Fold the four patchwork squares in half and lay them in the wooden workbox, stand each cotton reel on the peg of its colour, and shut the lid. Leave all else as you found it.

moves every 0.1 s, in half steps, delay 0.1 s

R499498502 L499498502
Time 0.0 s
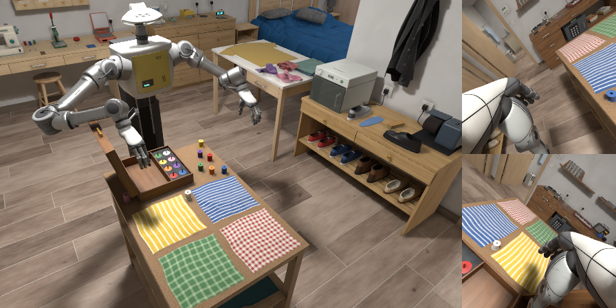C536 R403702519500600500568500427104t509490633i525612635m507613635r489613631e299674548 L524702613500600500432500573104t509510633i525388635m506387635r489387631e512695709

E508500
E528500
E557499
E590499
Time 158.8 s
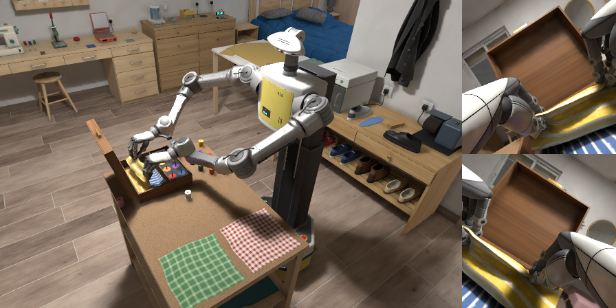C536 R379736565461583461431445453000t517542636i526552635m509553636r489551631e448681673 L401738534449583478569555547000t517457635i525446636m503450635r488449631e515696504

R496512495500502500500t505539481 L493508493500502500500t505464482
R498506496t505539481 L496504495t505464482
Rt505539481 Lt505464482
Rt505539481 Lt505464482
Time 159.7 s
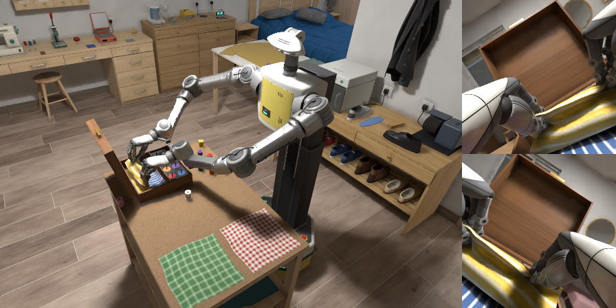C536 R378740564460583461430445454000t517542636i526552635m509553636r489552631e448684671 L398741532449583479570554546000t517457635i525446636m503450635r488449631e514695505

Rt495468500i500537500m499533501r500535500 Lt495532501i501466501m501457502r501465500
Rt494465500i499528499m498523499r500522498 Lt494536500i500471498m501468499r501479498
Rt497482499i499515498m498514499r500510498 Lt497519498i498484497m501486497r500490498
Rr500504499 Li498494498r500495499
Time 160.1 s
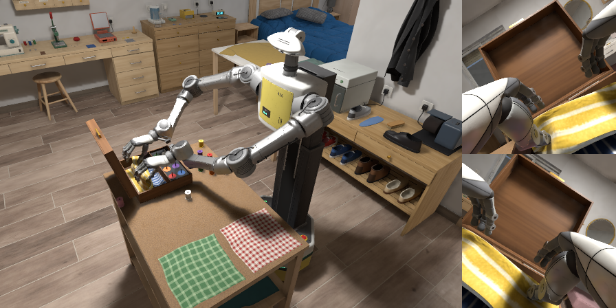C536 R378740564460583461430445454056t513515635i526588636m507586636r488590633e448684671 L398741532449583479570554546058t513485635i527413637m506409637r489411633e514695505

Lt500502500r500496499
hold
Rr500501500
hold
hold
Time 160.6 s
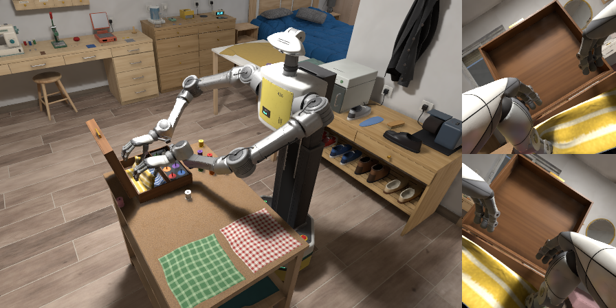C536 R378740564460583461430445454070t512508634i525594635m506594636r488594632e448684671 L398741532449583479570554546070t512492634i525407635m506406635r489406631e514696505

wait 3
R504498501501500498500 L504496501
R506498502 L506498502501500498500
R506498502503500499500 L506498502
R506498502 L506498502
R504498501501500498500 L506496502501500498500
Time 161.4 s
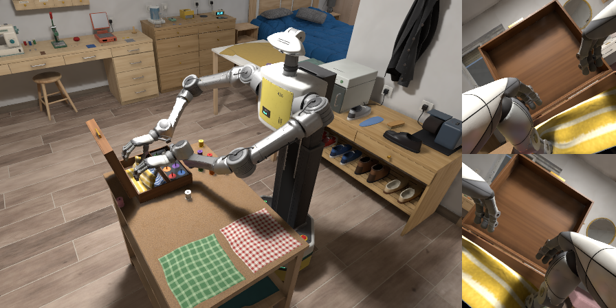C536 R378740564461584462430446454070t512508634i525594635m506594636r488594632e448684672 L398741532450584480571554546070t512492634i525407635m506406635r489406631e514696505

R504498501
R506496502501500498500 L504496501
L506498502501500498500
R506496502501502498500 L506498502
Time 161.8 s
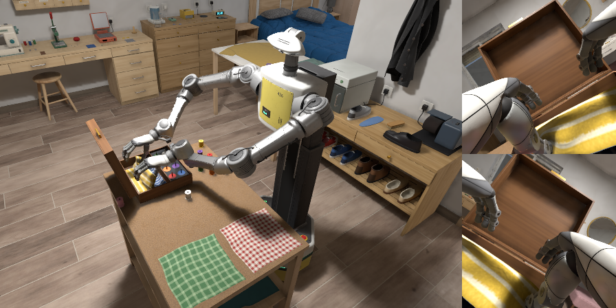C536 R379741565462585463429447453070t512508634i525594635m506594636r488594632e448683672 L399741533450585480571553546070t512492634i525407635m506406635r489406631e514695505

L506498502
R506498502501500498500 L506498502501500498500
R506500502 L506498502
R506500502503500499500 L506498502
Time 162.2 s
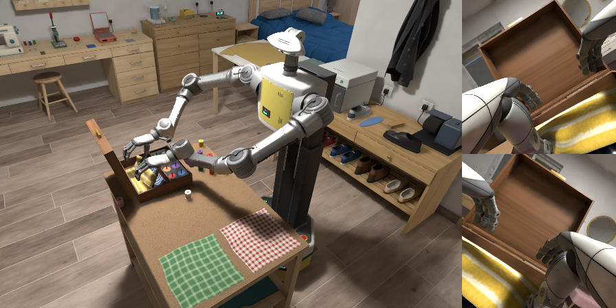C536 R379741565463585463428448454070t512508634i525594635m506594636r488594632e447682672 L400741533451585481572551547070t512492634i525407635m506406635r489406631e515696504

R506500502503500499500 L506498502501500498500
R504496501501500498500 L506496502
R504496501501500498500
hold
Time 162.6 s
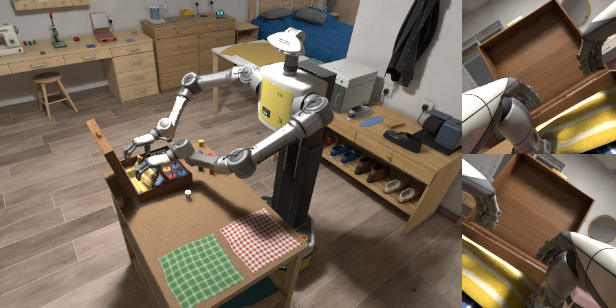C536 R380741565464586464428450453070t512508634i525594635m506594636r488594632e447681672 L400742534452586481573550547070t512492634i525407635m506406635r489406631e515696504

hold
hold
hold
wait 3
R503492499t500502500i500496500m500496500r500497500 L504494501t501497500i500504500m500503500r500504500
